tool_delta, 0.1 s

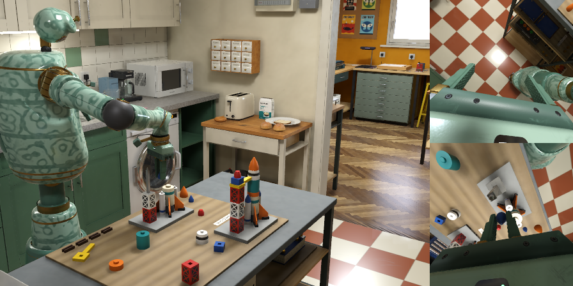R -198 568 1578, -1 100 0, -61 0 80, 21. L -608 489 2229, 50 87 -4, -8 0 -100, 110. Base. Camera 759, 0 27 96, 100 0 0

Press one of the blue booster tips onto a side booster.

R491517534501499496480 L500500500 B500500500
